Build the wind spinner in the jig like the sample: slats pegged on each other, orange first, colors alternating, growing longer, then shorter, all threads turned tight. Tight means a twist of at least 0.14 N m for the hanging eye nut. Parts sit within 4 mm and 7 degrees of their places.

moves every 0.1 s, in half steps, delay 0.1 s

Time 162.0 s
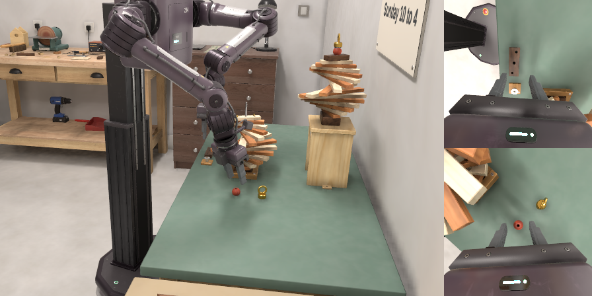C520 R513641572526594522565500424047e434530548 L490639653500600501599500484048e539535696

L488520500
hold
hold
hold
L499498502
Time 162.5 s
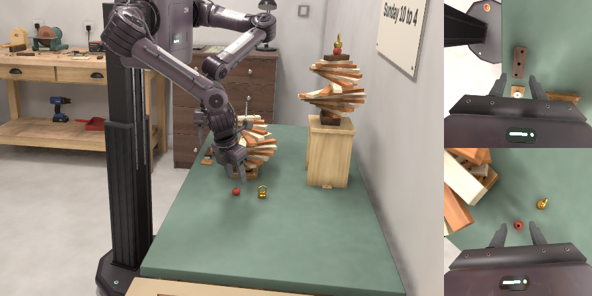C520 R513641572526594522565500424047e434530548 L489642653500600500599500485048e538537695

hold
L500498500
hold
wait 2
L499518502
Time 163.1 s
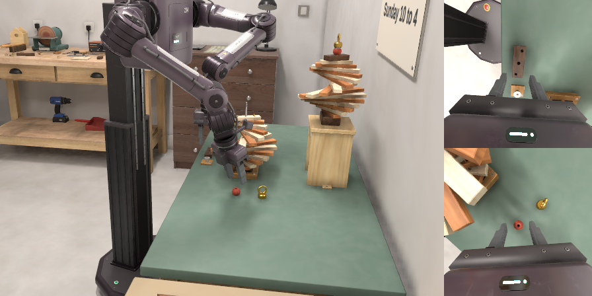C520 R513641572526594522565500424047e434530548 L489642653500600500599500485048e538537695

L499536502
L498542503
L499540502
L499530502
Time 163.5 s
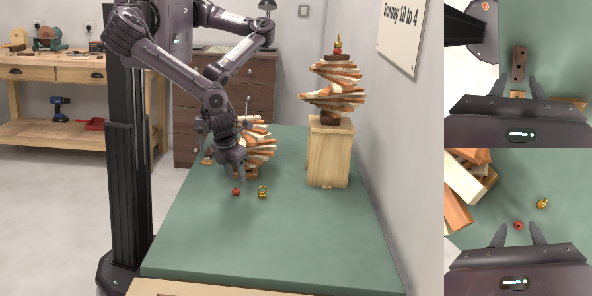C520 R513641572526594522565500424047e434530548 L489650652500600500599501485048e537543695

L499518502
hold
hold
L499500502500500500460
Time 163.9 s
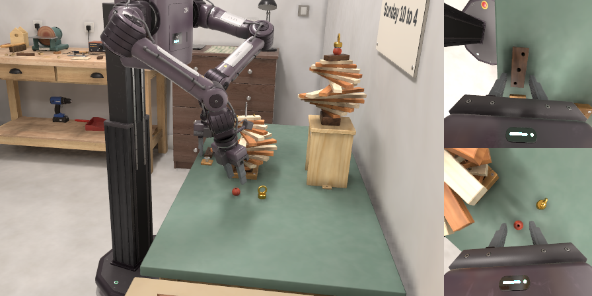C520 R513641572526594522565500424047e434530548 L489653652500600500599500485048e536544694

L499500502500500500460
L498498503500500500460
hold
L499498502500500500460
hold
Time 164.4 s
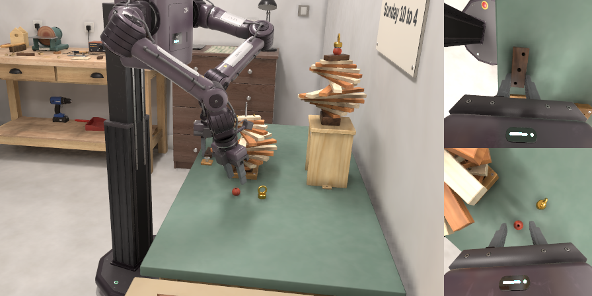C520 R513641572526594522565500424047e434530548 L489653652499600501599501485028e536544694

L499496502
L501480503498502499500
L505460503498504499500
L512440503500508500500
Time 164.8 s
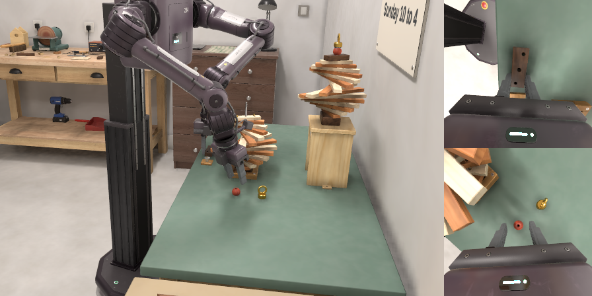C520 R513641572526594522565500424047e434530548 L489650652500600500599500484027e537543695

L521424503500512500500e518442517
L531412502498520499500e520428525
L538408501497526501500e518424533
L543408497499528502500
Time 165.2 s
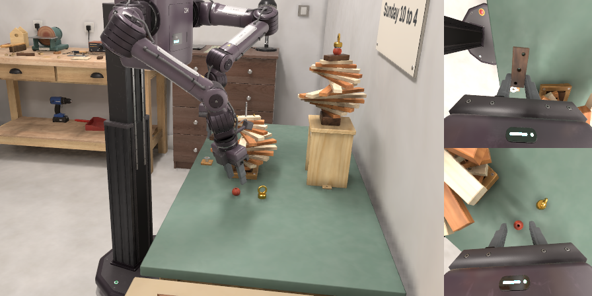C520 R513641572526594522565500424047e434530548 L496630652500600499595500470027e541527701

L543408493500530500500
L543410486501532498500
L542412476503534499500
L538420462502534501500
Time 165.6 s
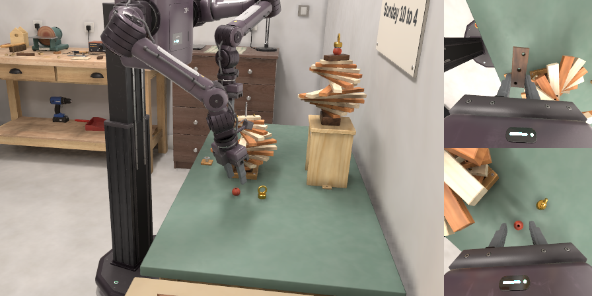C520 R513641572526594522565500424047e434530548 L506610649499600499585500447027e542512707

L534428453500534500500e479436485
L528434444501534498500e467426469
L523434437501534498500e467442465
L515438430500534500500e465460457
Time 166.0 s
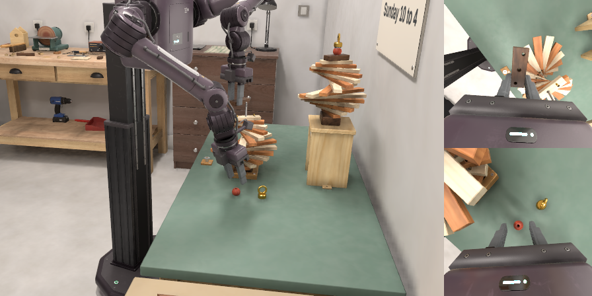C520 R513641572526594522565500424047e434531548 L513595636499600500568501427027e536499702

L511444425498534499500
L505460424498530499500
L500480428500524500500
L497502445500516500500
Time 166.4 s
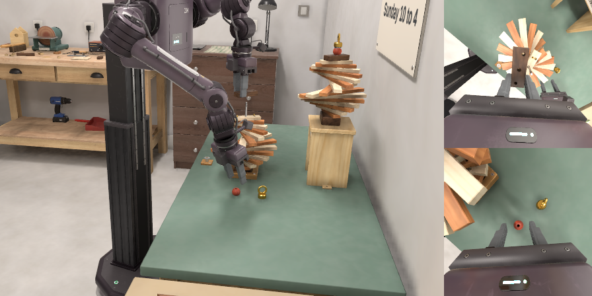C520 R513641572526594522565500424047e434531548 L515586621499600501552501414027e529494693

L497514466498508499500
L498512487498504499500
L502504501
hold
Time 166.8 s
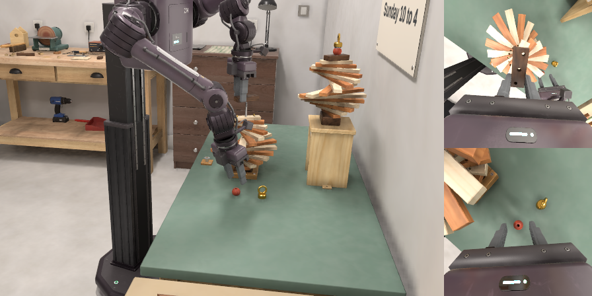C520 R513641572526594522565500424047e434531548 L515589614500600500546501411027e525496685

hold
hold
hold
R499518502 L496502502
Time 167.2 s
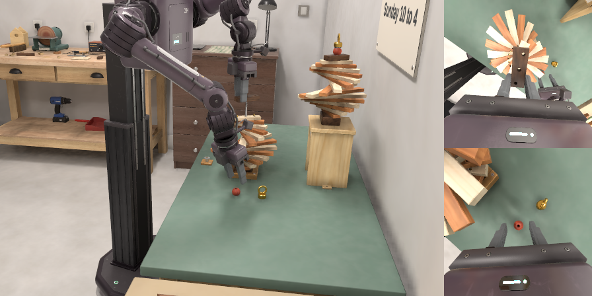C520 R513641572526594522565500424047e434531548 L515589614500600500546500411027e525496685

R500536504 L497506505
R500542504 L497510505
R501540503 L498514503
R499530502 L498524503
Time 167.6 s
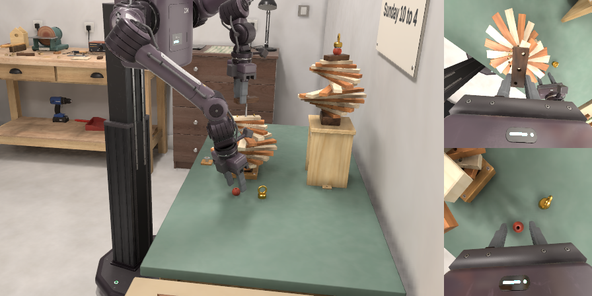C520 R513650572526594522565500424047e438534549 L515591614500600500546501411027e525497685

R498518503500500500460 L498534503
R496506502500500500460 L498534503
R498500503498500499460 L498530503
L498522503
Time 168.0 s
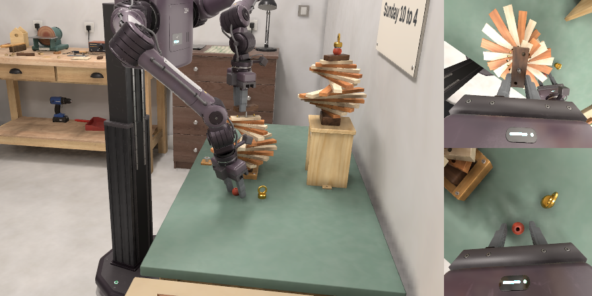C520 R513652572526594522565500424047e439536549 L515598614500600501546501411027e526500684

L498516503
R499498502500500500460 L498512503
L498510503500500500517
L498506503
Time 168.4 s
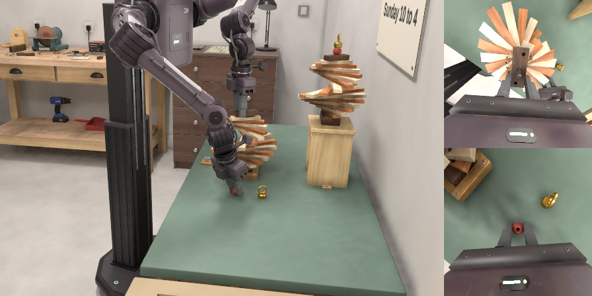C520 R513652572526594522565500424024e439536549 L515602614500600501546501411027e527503682

L499504502
hold
hold
L500498504
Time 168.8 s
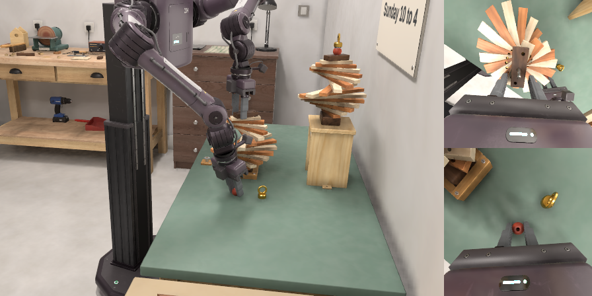C520 R513653572526594522565500424024e439536549 L515602614500600501546501411044e527504682

Le497494498
hold
hold
hold
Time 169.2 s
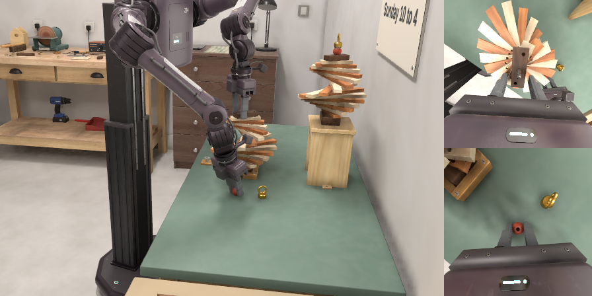C520 R513653572526594522565500424024e439536549 L515602614500600501546501411044e526503682

hold
hold
hold
L500498504
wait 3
R501480503 L494478506498498499500
R502458504 L490460510498492499500
R507436504500504500500 L471462522498474503500
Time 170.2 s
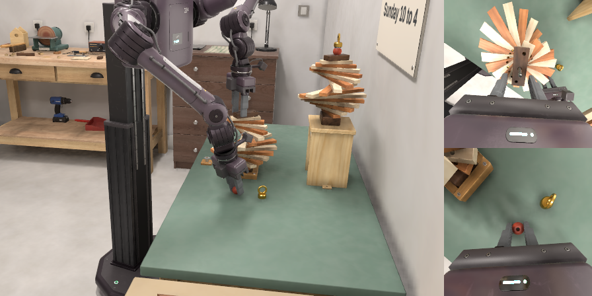C520 R513648572526594522565500424024e437534549 L514598615500600500549500413044e527500684

R513422505500506500500 L450476538496454507497
R522412510500510500500 L436496546494438506500
R528406516500512500500 L429516551493428508500
R528408523499514502500e504468500 L428540548492426507500e525546517
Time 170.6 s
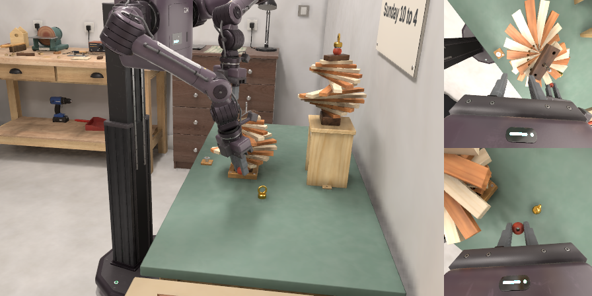C520 R518630574528594520559500419024e433528548 L501597624497600495581500442044e533505691

R526410531499514502500e511468502 L434564543493428505500e519552504
R523412544500514500500e512472503 L446582538493432505500
R520416553502516501500 L459590534492438502500
R517424563500516500500 L476588530493446500500
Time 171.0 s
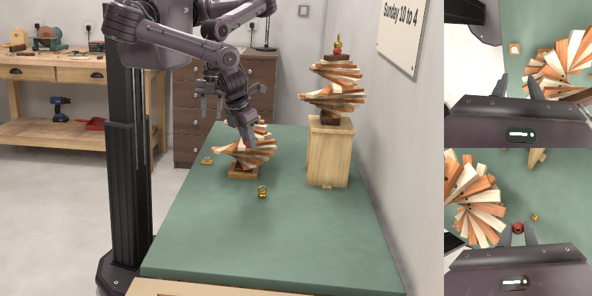C520 R523610582530594517549500413024e435521548 L489614632499599487599500490041e536518691

R513428570500516500500 L488580525493456500500
R508430574500518500500 L495564520496468500500
R504430574500520500500 L496546514496478500500
R499432573500522500500 L498524508497488501500
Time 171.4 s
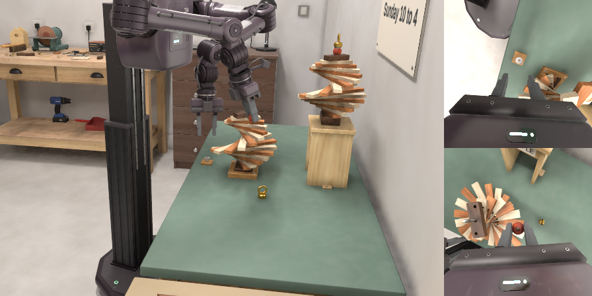C520 R525595598532594512537500407024e441516550 L487629636503599483599500516041e536530690

R494438575500522500500e543460518 L500506504500496500500
R487458574500520500500
R483480569502518501500 L499498502
R485502554502514501500
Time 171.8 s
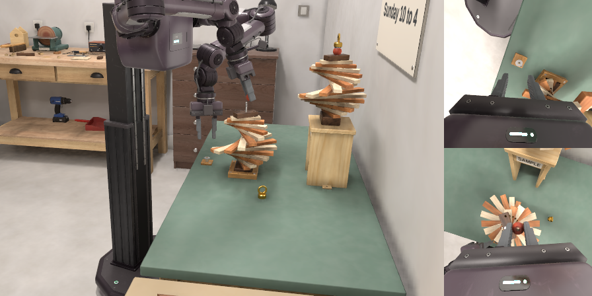C520 R523585613534594507522500402024e450509554 L487630636503599483598500518041e536531690

R491514536500508500500
R494512518
R496504507
hold
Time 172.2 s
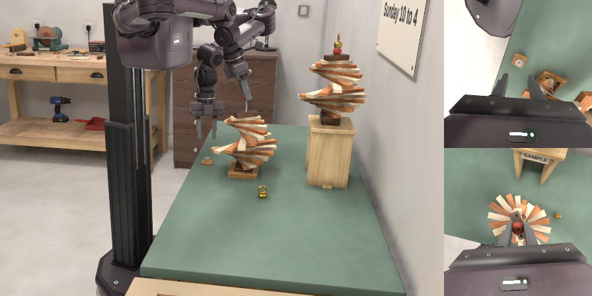C520 R521588617534594506518500402024e454509556 L487630636503599483598500518041e536531690

hold
R498502503
R499508502
R499512502
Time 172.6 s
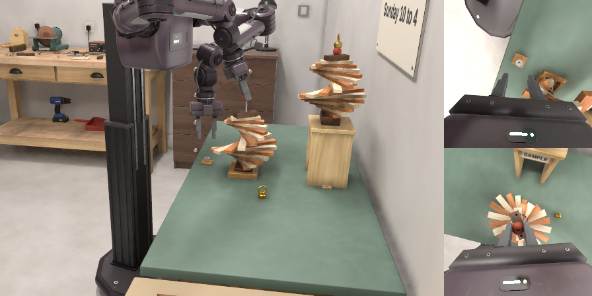C520 R521589617534594506518500402024e454510556 L487630636503599483598500518041e536531690

R499512502
hold
hold
R498498503
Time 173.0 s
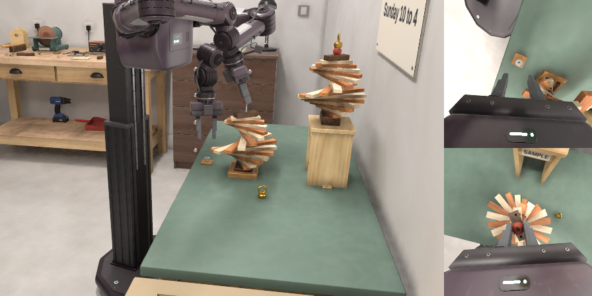C520 R521591617534594506518500402024e454511556 L487630636503599483598500518041e536531690

hold
R498502503
R498514503
R499526502
R499528502
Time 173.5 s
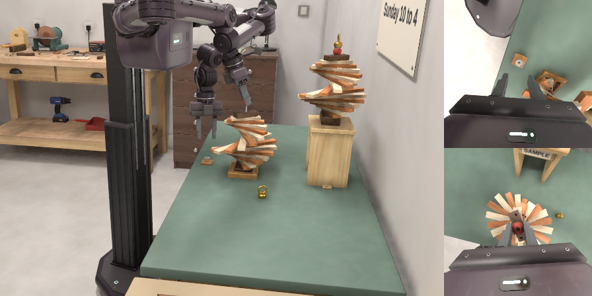C520 R521593617534594506519500402024e455511556 L487630636503599483598500518041e536531690

R498524503500500500519
R498516503
R498508503
hold
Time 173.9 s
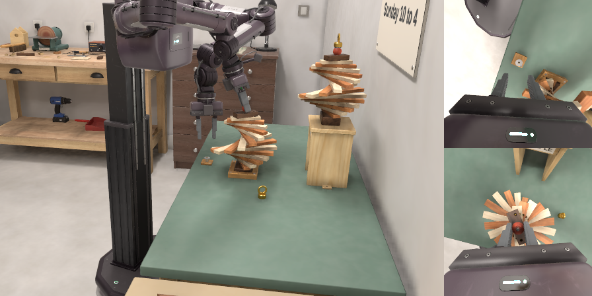C520 R521598617534594506519500402031e456514555 L487630636503599483598500518041e536531690

hold
R499498502
hold
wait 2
R495478501499498502500
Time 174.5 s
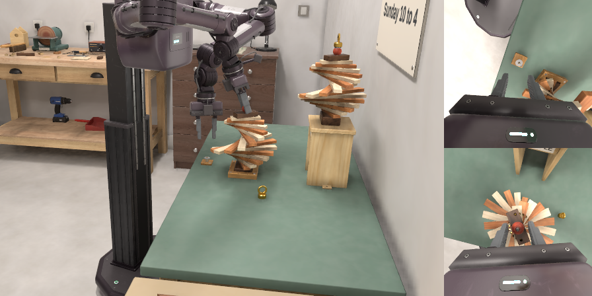C520 R521598617534594506519500402043e456514555 L487630636503599483598500518041e536531690

R487462495500494504500
R473466482498482508500
R460484465496472511503e453492485 L498502503
R459504446495468516500e453498485 L499520502e499508497
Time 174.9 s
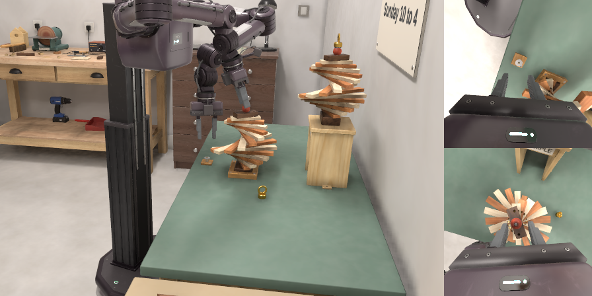C520 R517592614529595508528500404043e448512553 L487630636503599483598500518041e536531690

R467524433494468518500e461508487 L502538501e497518498
R484538419493472517500e477514491 L503544502e497524501
R499548409492474514500e493514496 L502540504e498522499
R510556411490474513500 L501522505
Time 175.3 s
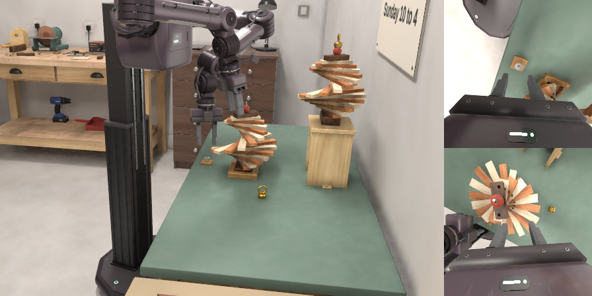C520 R512598597515598509549500413046e442514551 L488638636503599484598500518041e536535690

R517562415490476513500
R526566423491478511500 L498500503
R535570432492480509500
R544576444492482507500
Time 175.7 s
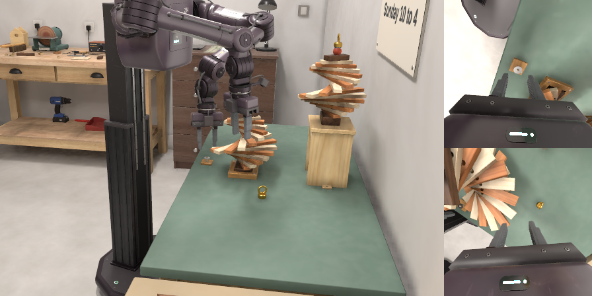C520 R517613578504600505564501423046e450518553 L488640636503599483598500518041e535536690

R548580456494486503500
R548578470495492501500
R543570478496496502500
R533556487497496501500
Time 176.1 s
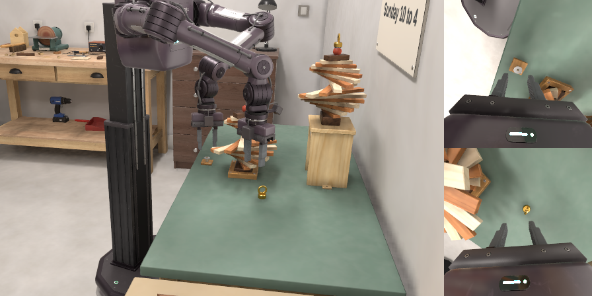C520 R527630569500600501570501429046e464526559 L488640636503599483598500518041e535536690

R522540494
R510520499
hold
R500498504
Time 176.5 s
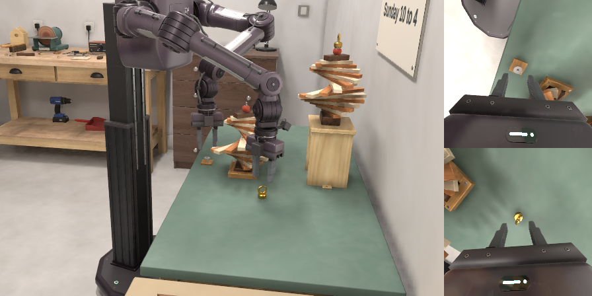C520 R532638567500600500571500430046e468529561 L488640636503599483598500518041e535536690

hold
hold
hold
hold
hold
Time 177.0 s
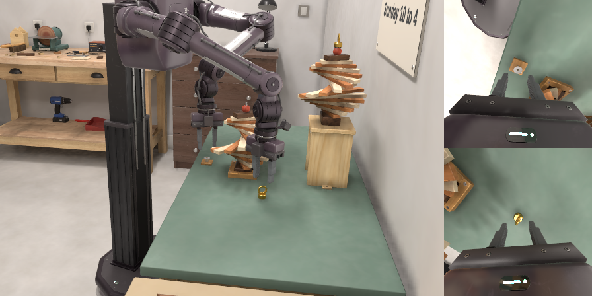C520 R532638567500600500571500430046e468529561 L488640636503599483598500518041e535536690

hold
L498514503
L499528502
L499534502
L499534502
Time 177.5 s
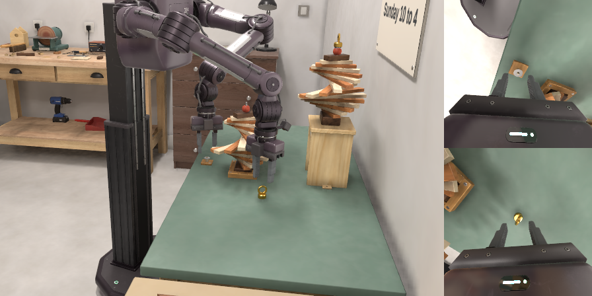C520 R532638567500600500571500430046e468529561 L488645636503599484598500518041e535539689

L498526503
L499514502
hold
L499500502
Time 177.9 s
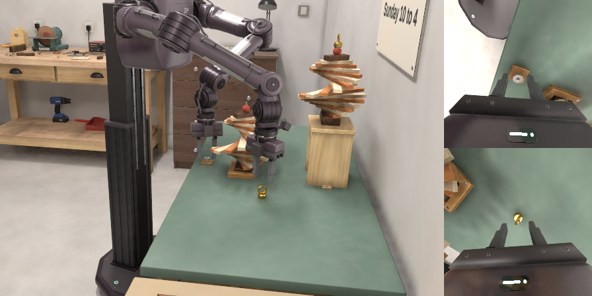C520 R532638567500600500571500430046e468529561 L488649636503599484598500518041e534542689

L499500502500500500460
hold
hold
hold
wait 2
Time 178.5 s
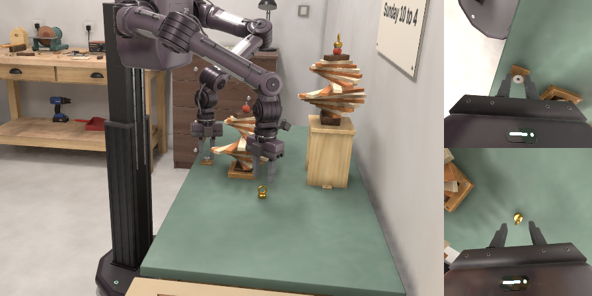C520 R532638567500600500571500430046e468529561 L488649636503599484598500518020e534542689

hold
hold
L498494503
L499480502e504484500
L499462502498500499500e506474501
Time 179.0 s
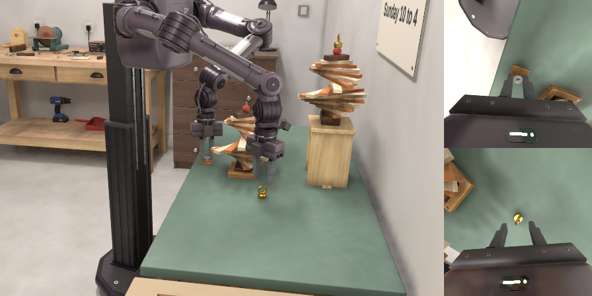C520 R532638567500600500571500430046e468529561 L488647636503599483598500518020e534541689

L496440500e508464502
L497422498498498499500e509458505
L498410496498496499500e510448506
L502402492497498501500e509444512
